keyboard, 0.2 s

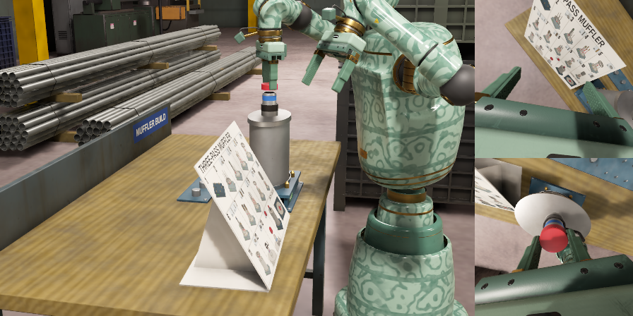R 88 266 1685, 0 100 0, -28 0 96, 45. L 192 214 1366, -47 85 -24, -45 0 89, 110. Base. Camera 602, 0 28 96, 100 1 0

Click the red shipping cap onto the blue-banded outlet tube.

R> f10 x5
